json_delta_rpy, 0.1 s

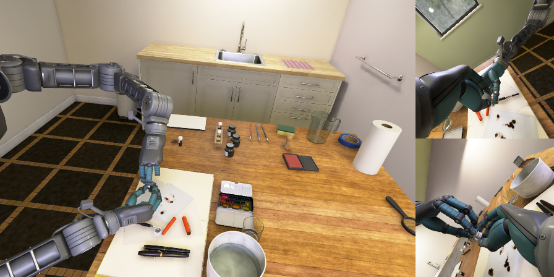R 546 26 1033, 19 98 1, 98 -19 -1, 10, tips 14 31 124, 30 55 124, 7 57 125, -10 43 56. L 539 32 1072, -1 -1 -100, -5 100 -1, 12, tips 14 -33 124, 25 -59 126, 6 -61 125, -10 -43 55. Base. Camera 685 -546 1594, 3 85 -53, 100 2 8

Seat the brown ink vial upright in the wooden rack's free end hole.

{"right": {"grip": 0.00, "index": {"index_x": -0.2, "index_y": -1.0, "index_z": -0.3}}, "left": {"position": {"x": 0.5, "y": 0.5, "z": 0.1}, "grip": 0.00}}
